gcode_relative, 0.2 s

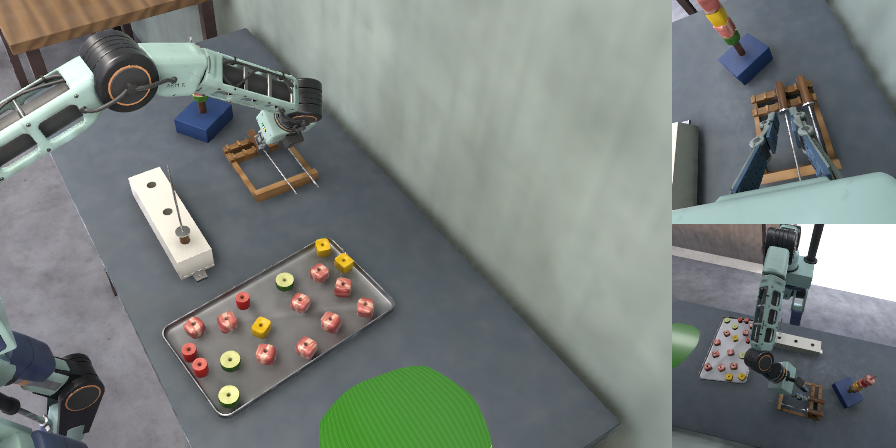R 684 211 81, 2 63 -77, 100 -3 0, 21. Base. Camera 212 -843 1042, 36 58 -73, 86 -52 1

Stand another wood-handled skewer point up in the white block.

G91 G1 X0.8 Y2.7 Z-18.3 A0.2 B-0.1 C0.2 S21.0
